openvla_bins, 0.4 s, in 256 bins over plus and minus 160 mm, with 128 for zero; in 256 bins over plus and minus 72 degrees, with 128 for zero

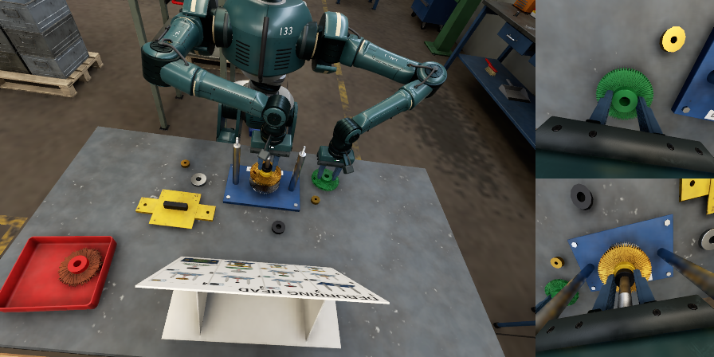R -2 -38 798, -12 61 78, -99 -11 -6, 31. L 211 -10 921, -11 62 77, -99 -12 -5, 41. Base. Camera 713, 12 -62 -78

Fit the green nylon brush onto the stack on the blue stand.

128 128 128 128 128 128 117 128 128 128 128 128 128 68 128 128 128
